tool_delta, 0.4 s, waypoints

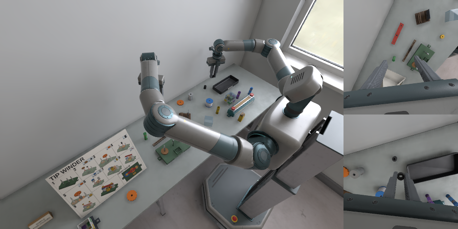R 320 924 1155, 0 100 0, 96 0 27, 21. L -110 751 731, 0 100 0, 98 0 -20, 82. Base. Camera 1077, -1 77 63, 100 1 0

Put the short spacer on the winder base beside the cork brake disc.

R501501501500500500494 L501501500 B500503505
